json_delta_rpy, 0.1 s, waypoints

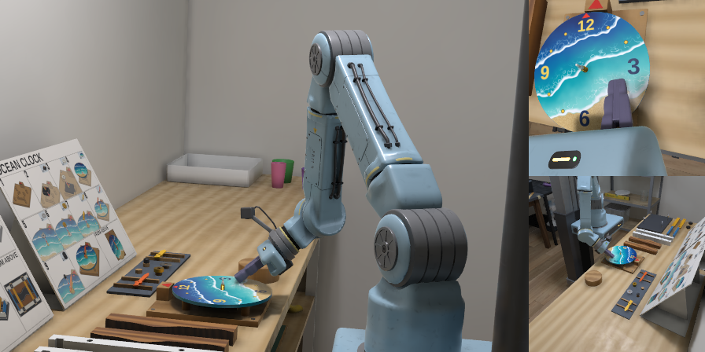R 384 -327 54, 74 19 -64, 24 -97 -1, 0. Base. Camera 118 1311 534, 14 -98 -17, -99 -15 5

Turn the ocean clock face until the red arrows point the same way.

{"arm": {"position": {"x": -3.9, "y": 2.6, "z": -1.0}, "rotation": {"roll": -0.4, "pitch": -0.5, "yaw": 0.2}}, "base": {"forward": -0.1, "left": -0.5, "turn_left": 0.0}}
